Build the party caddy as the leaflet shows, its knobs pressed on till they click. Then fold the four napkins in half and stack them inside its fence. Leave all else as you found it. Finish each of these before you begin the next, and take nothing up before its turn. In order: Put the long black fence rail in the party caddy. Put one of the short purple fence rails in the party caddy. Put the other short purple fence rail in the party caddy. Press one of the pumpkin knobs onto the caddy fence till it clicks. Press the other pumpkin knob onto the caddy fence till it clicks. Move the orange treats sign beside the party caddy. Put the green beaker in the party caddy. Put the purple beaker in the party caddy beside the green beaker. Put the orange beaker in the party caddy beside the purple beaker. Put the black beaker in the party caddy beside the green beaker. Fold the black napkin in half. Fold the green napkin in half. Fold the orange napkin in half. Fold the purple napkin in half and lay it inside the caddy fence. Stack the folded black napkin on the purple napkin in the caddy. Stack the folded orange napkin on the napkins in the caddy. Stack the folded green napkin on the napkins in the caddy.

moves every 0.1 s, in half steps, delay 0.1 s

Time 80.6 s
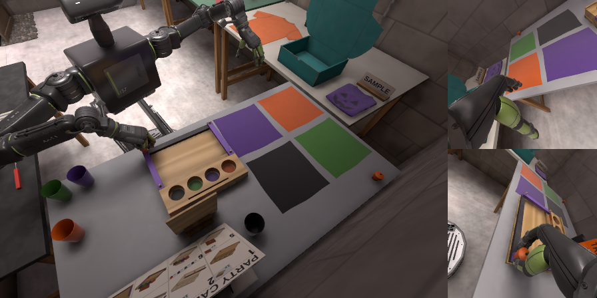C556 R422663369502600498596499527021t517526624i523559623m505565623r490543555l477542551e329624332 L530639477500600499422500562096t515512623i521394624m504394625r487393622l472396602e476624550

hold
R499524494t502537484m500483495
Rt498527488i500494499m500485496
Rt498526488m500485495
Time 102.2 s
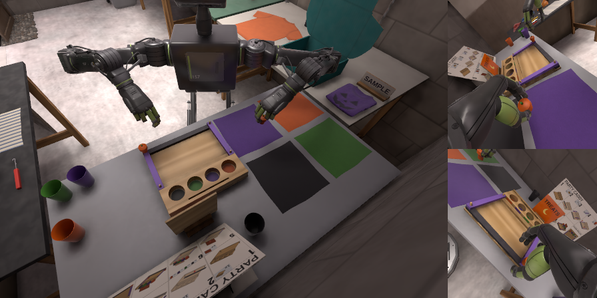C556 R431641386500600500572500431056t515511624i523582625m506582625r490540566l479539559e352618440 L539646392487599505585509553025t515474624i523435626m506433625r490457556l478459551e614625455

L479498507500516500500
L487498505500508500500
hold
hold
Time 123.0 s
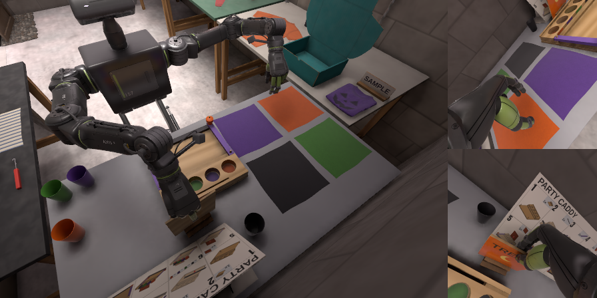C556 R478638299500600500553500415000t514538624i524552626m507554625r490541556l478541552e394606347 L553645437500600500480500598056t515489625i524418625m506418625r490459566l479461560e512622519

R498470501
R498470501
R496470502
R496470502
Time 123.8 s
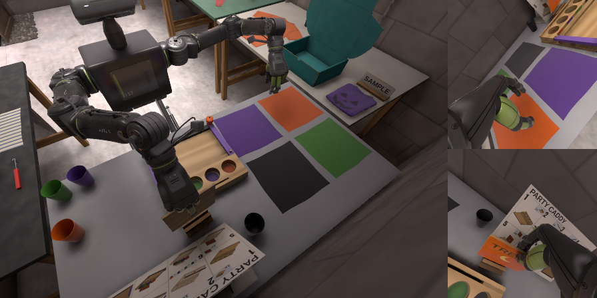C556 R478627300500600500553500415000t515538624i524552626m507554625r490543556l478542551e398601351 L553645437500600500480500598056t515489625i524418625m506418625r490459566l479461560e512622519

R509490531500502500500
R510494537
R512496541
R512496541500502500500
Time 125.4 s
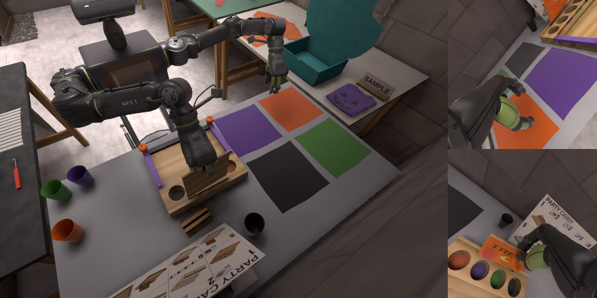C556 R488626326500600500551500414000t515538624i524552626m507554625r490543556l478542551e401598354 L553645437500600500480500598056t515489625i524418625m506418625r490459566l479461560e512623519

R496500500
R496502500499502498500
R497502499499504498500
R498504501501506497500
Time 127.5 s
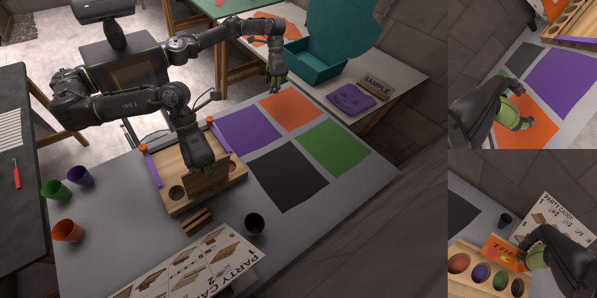C556 R488629327504600499547497412000t515538624i521553626m506554625r490543556l478542551e398599352 L553645437500600500480500598056t515489625i524418625m506418625r490459566l479461560e512623519

R496498505
R496500505499498498500
R496500502
R497502499
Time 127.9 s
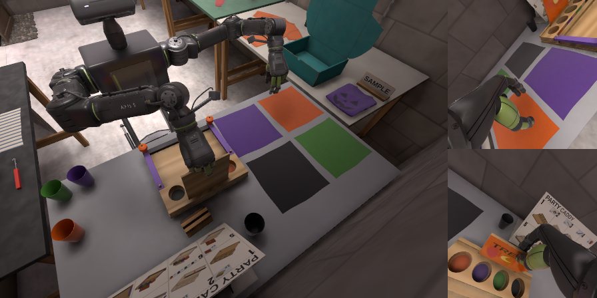C556 R488629327505600499549497413001t515538625i521553626m506554625r490543556l478542551e398600351 L553645437500600500480500598056t515489625i524418625m506418625r490459566l479461560e512623519

R497502499
R498502501
R497500499
R497500499
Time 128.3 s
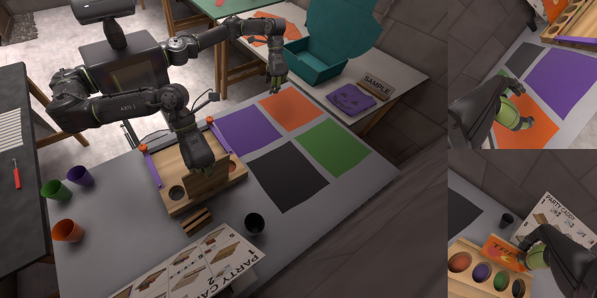C556 R488630327505600499549496413001t515538625i521553626m506554625r490543556l478542551e397600351 L553645437500600500480500598056t515489625i524418625m506418625r490459566l479461560e512623519

R498498496
R500498496
R501498497
R499498498
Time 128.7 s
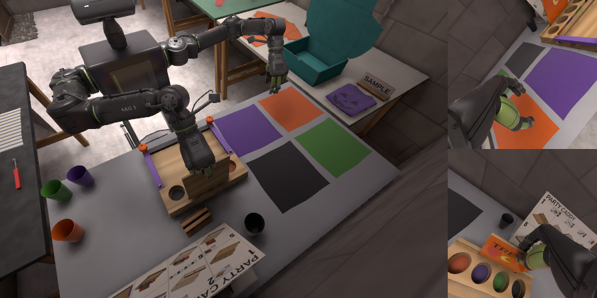C556 R488630326505600499549496413001t515538625i521553626m506554625r490543556l478542551e398601351 L553645437500600500480500598056t515489625i524418625m506418625r490459566l479461560e512623519

R499498498
R497500499t503522491
R498502501
R498504501
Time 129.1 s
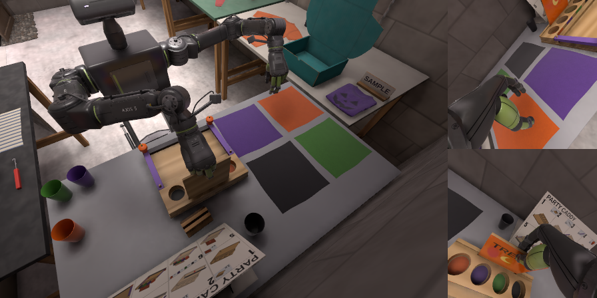C556 R488631326505600499549496413001t514538625i521553626m506554625r490543556l478542551e398601351 L553645437500600500480500598056t515489625i524418625m506418625r490459566l479461560e512623519

R498504501
R496504502
R496502500
R496504500
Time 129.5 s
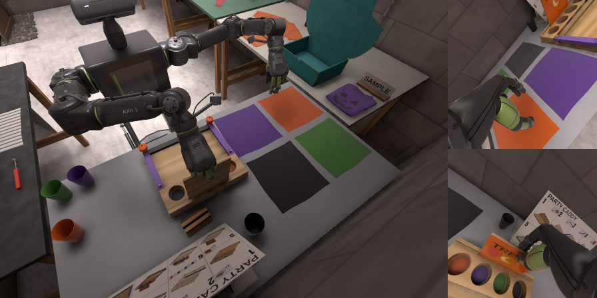C556 R488632326505600499549496413000t514538625i521553626m506554625r490543556l478542551e398602351 L553645437500600500480500598056t515489625i524418625m506418625r490459566l479461560e512623519

R495504503
R496506505
R496506502
R496506502
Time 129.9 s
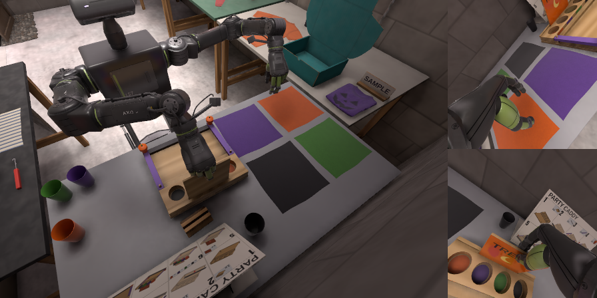C556 R488634326505600499549496413000t514538625i521553626m506554625r490543556l478542551e398602350 L553645437500600500480500598056t515489625i524418625m506418625r490459566l479461560e512623519

R496506500e500496500
R496506500
R496506502
R498508501
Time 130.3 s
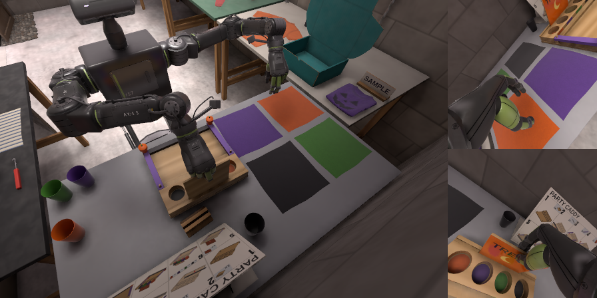C556 R488636326505600498548496413000t514538625i521553626m506554625r490543556l478542551e397602350 L553645437500600500480500598056t515489625i524418625m506418625r490459566l479461560e512622519

R498508501
R498506501
R496506502
R496506502
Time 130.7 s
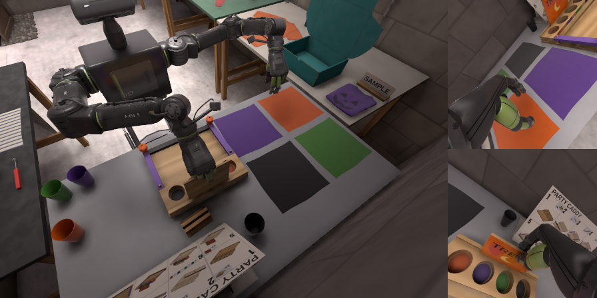C556 R488638326505600499548496413000t514538625i521553626m506554625r490543556l478542551e397603349 L553645437500600500480500598056t515489625i524418625m506418625r490459566l479461560e512622519

R498506501
hold
R498496501
hold
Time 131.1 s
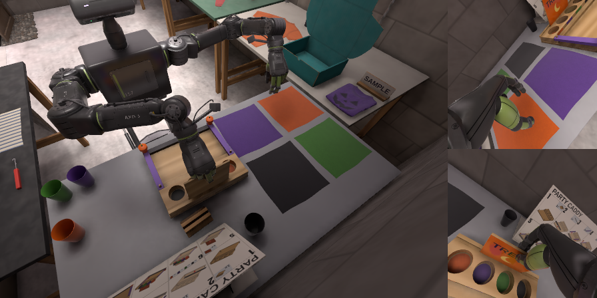C556 R488638326505600498548496413000t514538624i521553626m506554625r490543556l478542551e397604349 L553645437500600500480500598056t515489625i524418625m506418625r490459566l479461560e512622519

R497498499t503521492i499486494
hold
hold
hold
Rt501511496i500492497m499496498
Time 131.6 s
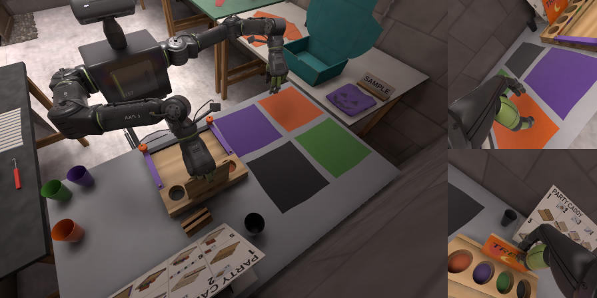C556 R488638326505600498548496413001t514537625i522553626m506554625r490543556l478542551e397604349 L553645437500600500480500598056t515489625i524418625m506418625r490459566l479461560e512622519

Rt499500500i499500500m500499500
Rt500498500i499502500m500502500
Rt500496500i500504500m500504500
Rt501491500i500515501m500511500r500499502l500499501
Rt501489499i501513499m500511500r500497503l500500503
Rt501494499i501508499r500498506l500499503
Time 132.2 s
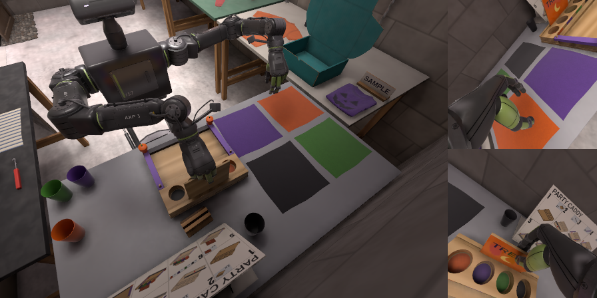C556 R488638326505600498548496413011t514533625i522559626m506559625r490543556l478542551e397604349 L553645437500600500480500598056t515489625i524418625m506418625r490459566l479461560e512622519

Rm500503500r500499504l501498506
Rt500501500i501500500
Rr500500502l500500503
Ri501500500r500500502l500500502
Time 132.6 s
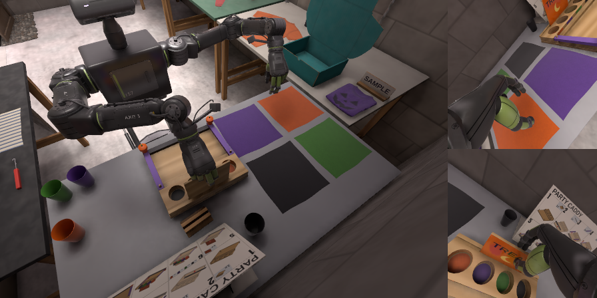C556 R488638326505600498548496413025t515527624i523567625m506566625r490541561l478539557e397604349 L553645437500600500480500598056t515489625i524418625m506418625r490459566l479461560e512622519

Rr500500502
Rr500500502
Rr500500502
Rr500500502
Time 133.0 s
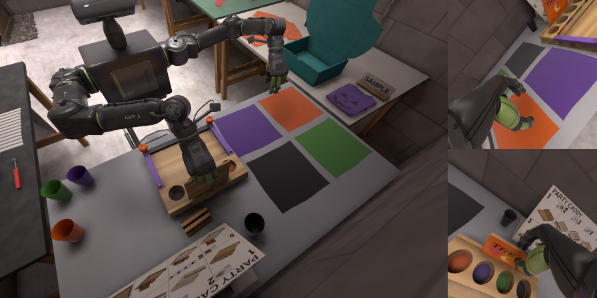C556 R488638326505600498548496413024t515527624i524567625m506566625r490540564l478539559e397604349 L553645437500600500480500598056t515489625i524418625m506418625r490459566l479461560e512622519

R496496502t500495500i500505500m500505500
R496490502
R496482502
R496474505m500502500
R492466511t500489500i500511500m500511500
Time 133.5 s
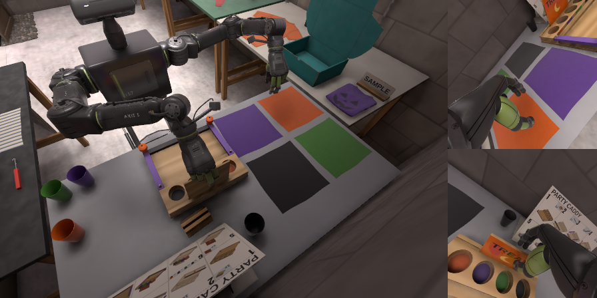C556 R488637326505600498548496413033t515523624i524571625m506571625r490540566l478539559e397603349 L553645437500600500480500598056t515489625i524418625m506418625r490459566l479461560e512622519

R484460522t500477500i500522500m500522500
R474464532500498500500i500520500m500520500
R462470540t500487500
R450478537498496501500
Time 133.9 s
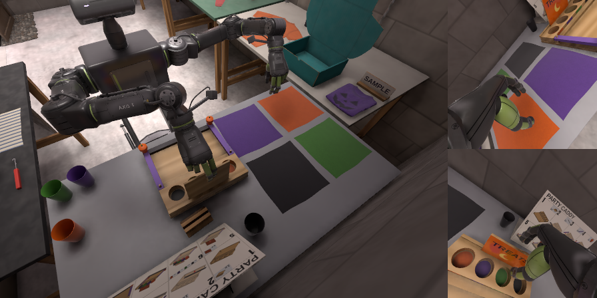C556 R485630331505600498549496413071t515504624i524590626m506590625r490540566l478539559e395599349 L553645437500600500480500598056t515489625i524418625m506418625r490459566l479461560e512622519

R437488530496492502500e444484479
R426496518495488503500e430490473
R417502505492484502500e419500470
R412508496492482502500e413508471
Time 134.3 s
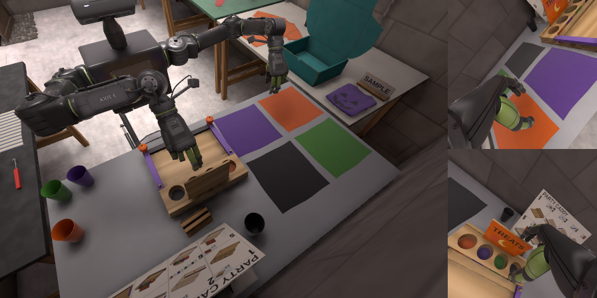C556 R472627337504600495554494416079t515499624i524593625m506594625r490540566l478539559e382596344 L553645437500600500480500598056t515489625i524418625m506418625r490459566l479461560e512622519

R411510490493482504500e411512476
R410510488491482505500e409514482
R410510488490482503500e405518486
R410510488490482503500e403520492
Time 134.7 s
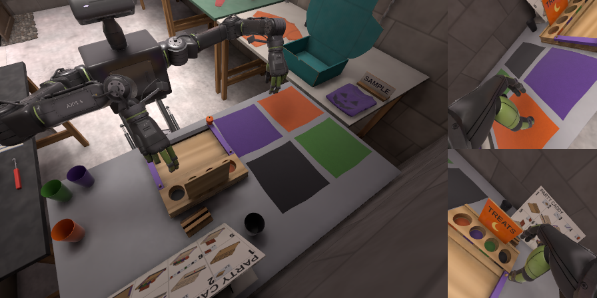C556 R454629335503599489565489425079t515499624i524593625m506594625r490540566l478539559e362599339 L553645437500600500480500598056t515489625i524418625m506418625r490459566l479461560e512623519

R410510488492482502500e402522499
R410510488493482504500
R409510486491482505500
R409512486490482503500
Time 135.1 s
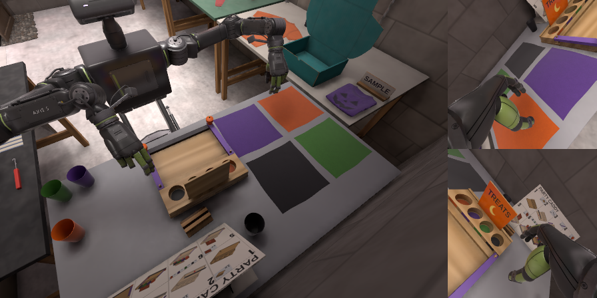C556 R435632332504598482574485435079t515499624i524593625m506594625r490540566l478539559e341604338 L553645437500600500480500598056t515489625i524418625m506418625r490459566l479461560e512622519

R408512487490482503500
R408510487490482503500
R409510486490482503500
R411510485490482503500
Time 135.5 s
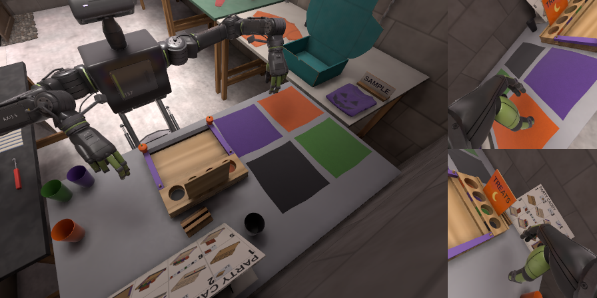C556 R415634328505597475583482447079t515499624i524593625m506594625r490540566l478539559e319612344 L553645437500600500480500598056t515489625i524418625m506418625r490459566l479461560e512622519

R409512486490482503500
R409512484491482505500
R409512484491480505500
R409512486490482503500
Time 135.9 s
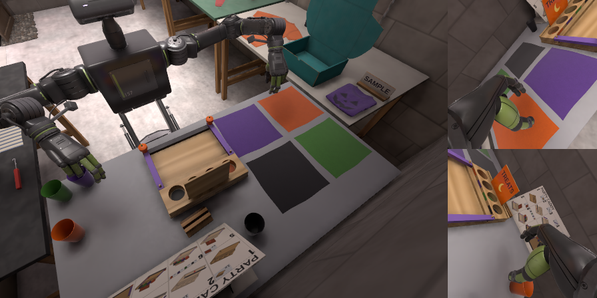C556 R396637325507595468590480460079t515499624i524593625m506594625r490540566l478539559e299620358 L553645437500600500480500598056t515489625i524418625m506418625r490459566l479461560e512622519

R412512487490482503500
R417514487490484503500e456530575
R422516489493486504500e465530568
R430518491495488503500e472528559
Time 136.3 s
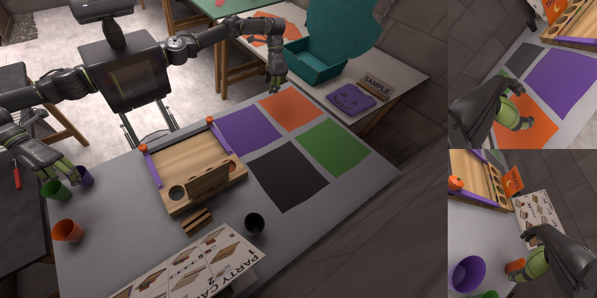C556 R377640322511592462594479474079t515499624i524593625m506594625r490540566l478539559e286627375 L553645437500600500480500598056t515489625i524418625m506418625r490459566l479461560e512623519

R442522496496490502500
R451526501
R459526503499498503500
R466528504
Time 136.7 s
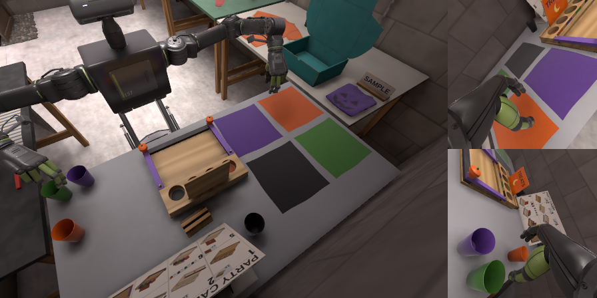C556 R364644322512591460596479481079t515499624i524593625m506594625r490540566l478539559e281632387 L552645437500600500480500598056t515489625i524418625m506418625r490459566l479461560e512622519

R470528507
R471526506
R476522506
R481516503
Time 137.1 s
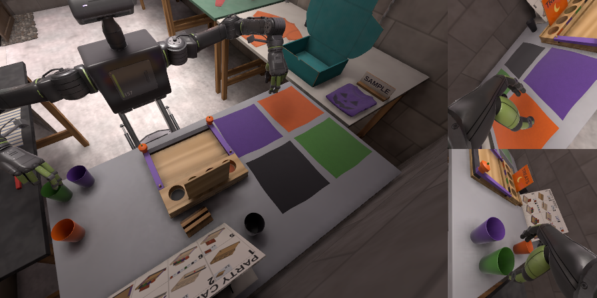C556 R357650323512591460596479482079t515499624i524593625m506594625r490540566l478539559e279634395 L552645437500600500480500598056t515489625i524418625m506418625r490459566l479461560e512622519

R488510499
R495504498
hold
hold
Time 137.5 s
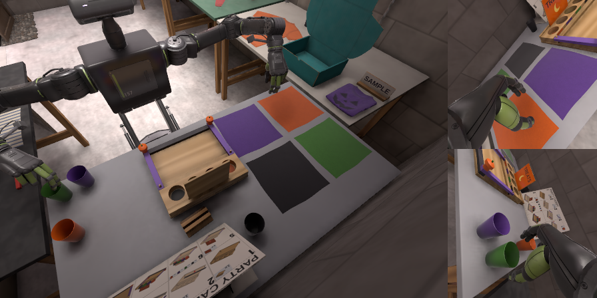C556 R354653324512591460596479482079t515499624i524593625m506594625r490540566l478539559e278635398 L552645437500600500480500598056t515489625i524418625m506418625r490459566l479461560e512622519

hold
hold
R501500497
R503502496
R504504495
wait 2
